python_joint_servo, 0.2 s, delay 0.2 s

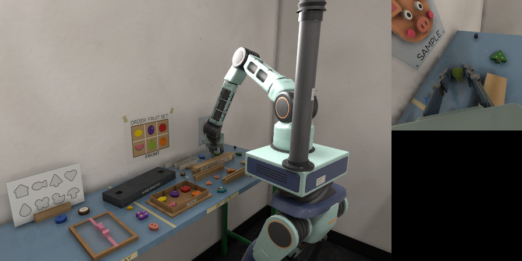R joints 18 60 21 111 -126 56 -26, 606 -155 828, 52 -56 -64, -73 -68 0, 39. Torso joints 399. Base. Camera -496 819 1333, 77 -58 -25, -60 -80 -1
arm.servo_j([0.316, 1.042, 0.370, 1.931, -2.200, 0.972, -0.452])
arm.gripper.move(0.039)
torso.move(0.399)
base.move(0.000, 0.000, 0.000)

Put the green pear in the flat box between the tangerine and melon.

arm.servo_j([0.318, 1.020, 0.372, 1.943, -2.189, 0.966, -0.459])
arm.gripper.move(0.031)
